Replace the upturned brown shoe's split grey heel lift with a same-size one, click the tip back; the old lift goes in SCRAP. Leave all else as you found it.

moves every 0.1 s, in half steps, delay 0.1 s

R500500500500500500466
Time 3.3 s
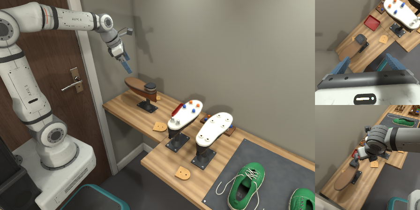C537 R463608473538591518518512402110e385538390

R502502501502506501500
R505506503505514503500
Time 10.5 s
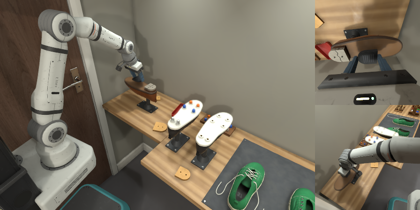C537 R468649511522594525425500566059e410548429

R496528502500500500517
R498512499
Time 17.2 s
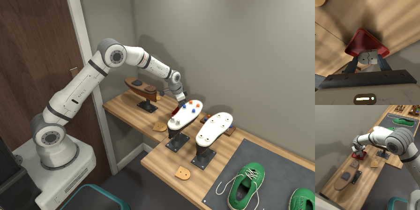C537 R537682483534594507480500598059e452577436

R500538500
R499542502
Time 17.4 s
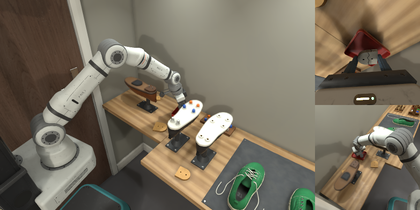C537 R537685483534594507480500598059e453578436

R499536502
R500522500500500500510
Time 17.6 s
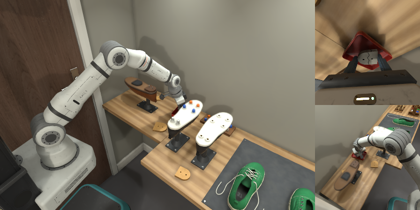C537 R537689483534594507480500598059e454580437

R498510499500500500508
hold
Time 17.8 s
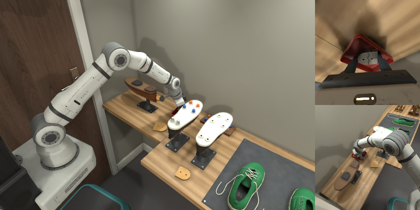C537 R537692483534594506480500598059e455582438

R500500500
hold
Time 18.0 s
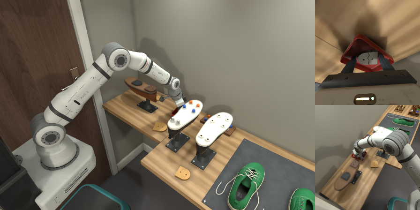C537 R537692483534594507480500598067e455582438

hold
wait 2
R500484500
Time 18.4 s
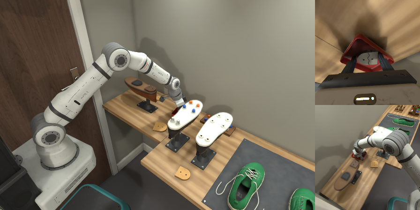C537 R537693483534594507480500598067e455582438

R500464500
R500432500
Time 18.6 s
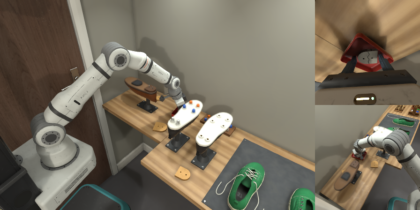C537 R537690483534594507480500598067e455581438

R500410500500500500509
R500396500
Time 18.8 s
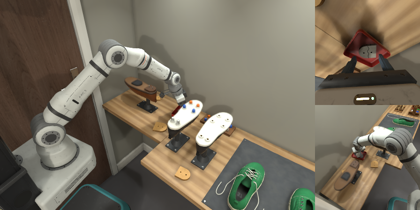C537 R537682483534594507480500598067e453578436

R501392498
R502390497
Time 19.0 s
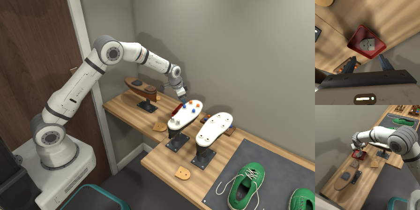C537 R537671483534594507480500598073e449573434

R501392491
R498398475500494500500
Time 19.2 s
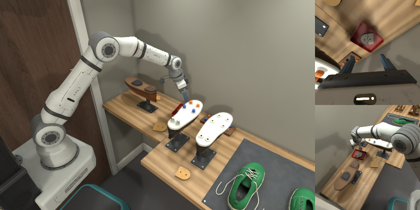C537 R537659482534594507480500598076e446569432

R495408456499490502500
R494426429501486503500
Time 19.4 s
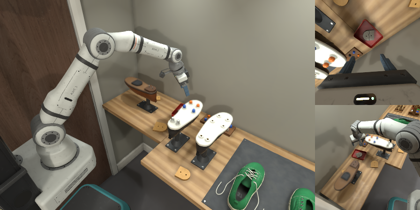C537 R536649479534594508477500597076e443565429

R490448412501482503500
R489470400499478502500
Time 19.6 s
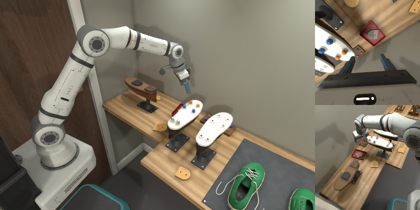C537 R536642471532594510472500596076e440560424

R489484397499476502500
R488494394498476503500
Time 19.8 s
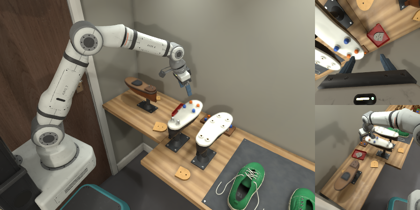C537 R534639460531594512464500593076e437556417

R489494392498476503500
R489494392499478502500
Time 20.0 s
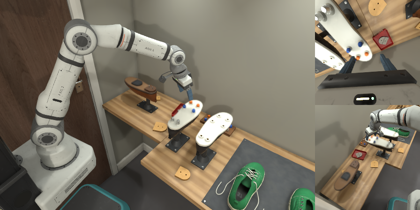C537 R533638448529595514456500590076e434553411

R488494394500478500500
R488494394500476500500
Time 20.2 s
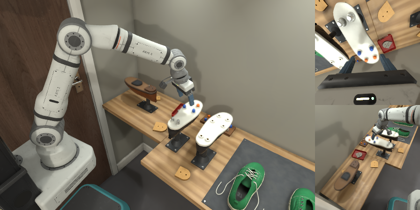C537 R532638437528595517448500586076e432550406

R488494394499476502500
R488494394501476503500
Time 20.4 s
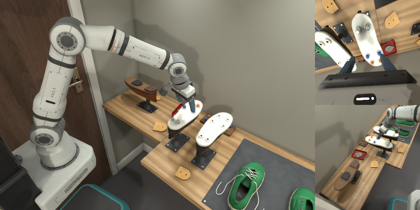C537 R531637426526595519441500581076e430549401

R488496394502476501500
R489496392501476498500
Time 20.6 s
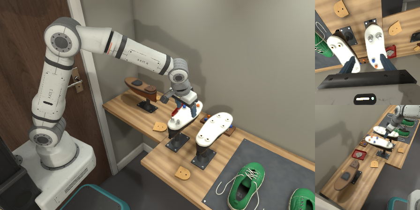C537 R529636414523595522434499575076e429548396

R488498394501478498500
R489510397501478498500
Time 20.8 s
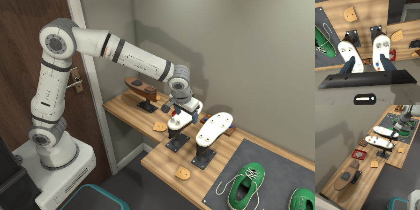C537 R528636403522594524428499569076e428548392

R491528401500478500500
R492554414500480500500
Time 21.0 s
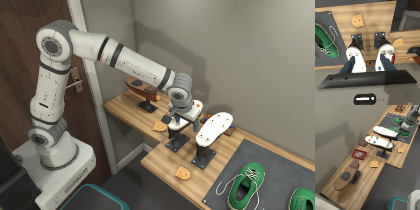C537 R527637392521594527422499563076e429548388

R493576431501484498500
R494592455499490497500
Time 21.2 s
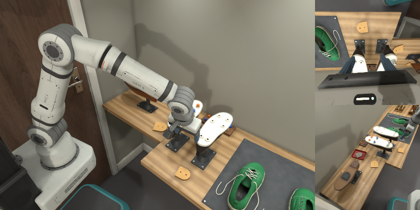C537 R526644383519594528418499557076e432549384

R496602476498496499500
R498608492
